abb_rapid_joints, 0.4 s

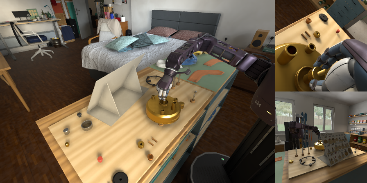R joints 114 49 -116 100 107 -44 -6, 528 -131 140, 0 -1 -100, 64 77 0, 19, tips 12 24 104, 21 55 105, 5 56 105, -8 34 50, -18 33 46. Torso joints 623. Base. Camera 676 428 573, -1 -82 -58, -100 2 -1
MoveAbsJ [114.2,49.4,-115.6,100.4,107.4,-44.2,-5.8], vmax, fine, tool0;
g_MoveTo 19.2;
Set_thumb [12.0,23.9,104.1];
Set_index [20.7,55.1,105.2];
Set_middle [4.7,56.3,105.1];
Set_ring [-8.3,33.8,50.5];
Set_little [-17.9,33.2,45.9];
Set_torso [623.0];
Set_base [0.0,0.0,0.0];

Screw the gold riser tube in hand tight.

MoveAbsJ [117.2,46.1,-116.8,112.7,70.6,-57.7,66.3], vmax, fine, tool0;
g_MoveTo 4.7;
Set_thumb [14.4,43.9,97.3];
Set_index [18.3,43.1,101.5];
Set_middle [4.8,46.3,101.3];
Set_ring [-8.3,34.3,48.2];
Set_little [-17.2,34.1,43.4];
Set_base [0.1,0.1,0.0];
